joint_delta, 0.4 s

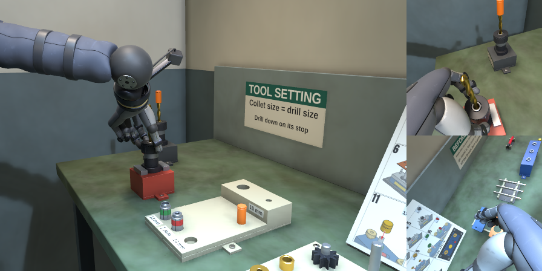R joints 134 58 -99 132 -97 98 -10, 469 -227 1219, 65 38 -66, 18 -92 -35, 96, tips 15 -12 123, 21 106 124, 4 106 125, -13 107 122, -28 104 102. L joints 89 83 -99 113 43 -88 138, 486 525 969, 40 3 -91, 9 -100 0, 49, tips 16 -15 124, 24 -78 125, 6 -79 125, -10 -40 64, -22 -39 59. Torso joints 701. Camera 172 -138 1169, 55 80 -24, 82 -57 1

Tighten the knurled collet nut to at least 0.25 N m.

R500500500500501500501500 L500498500497501502498499t500500500i500500500m500500500r500500502l500500501
